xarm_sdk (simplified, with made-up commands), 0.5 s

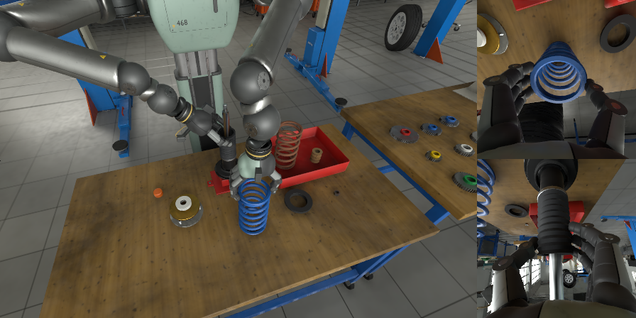R 442 -7 223, -2 68 -73, -100 -4 0, 50, tips 0 -37 145, 23 27 147, 0 31 147, -23 26 147. L 648 18 186, -2 -3 -100, 29 95 -4, 85, tips 0 54 145, 23 -42 147, 0 -49 147, -23 -45 147. Base. Camera 990 -126 686, -67 20 -72, 30 95 -2
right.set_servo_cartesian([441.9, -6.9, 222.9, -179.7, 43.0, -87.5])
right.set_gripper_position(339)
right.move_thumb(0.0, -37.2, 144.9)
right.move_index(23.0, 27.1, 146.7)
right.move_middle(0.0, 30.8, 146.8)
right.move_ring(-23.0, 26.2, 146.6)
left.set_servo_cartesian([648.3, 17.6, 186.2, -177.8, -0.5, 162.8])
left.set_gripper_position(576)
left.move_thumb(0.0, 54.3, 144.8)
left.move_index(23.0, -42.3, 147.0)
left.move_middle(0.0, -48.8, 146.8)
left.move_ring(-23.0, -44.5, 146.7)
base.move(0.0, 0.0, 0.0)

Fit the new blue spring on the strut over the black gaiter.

right.set_servo_cartesian([441.2, -7.4, 222.3, -179.5, 42.8, -87.5])
right.set_gripper_position(239)
right.move_thumb(0.0, -26.1, 143.0)
right.move_index(23.0, 21.4, 145.6)
right.move_middle(0.0, 22.7, 145.0)
right.move_ring(-23.0, 22.7, 145.8)
left.set_servo_cartesian([648.9, 17.9, 204.5, -177.8, -0.4, 162.9])
left.set_gripper_position(474)
left.move_thumb(0.0, -1.8, 129.5)
left.move_index(23.0, -9.6, 139.9)
left.move_middle(0.0, -15.4, 141.7)
left.move_ring(-23.0, -10.5, 139.7)
